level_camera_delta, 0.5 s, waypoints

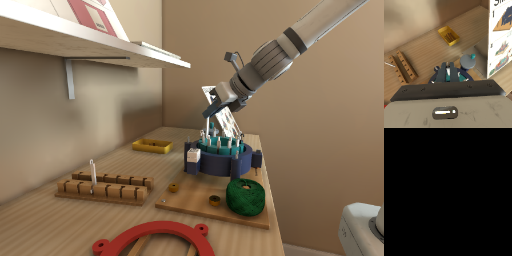R 52 89 600, -55 63 54, 71 2 71, 8. Base. Camera 1060, 1 22 98, 100 -3 0

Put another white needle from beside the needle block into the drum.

R500508500500500499492 B500500500
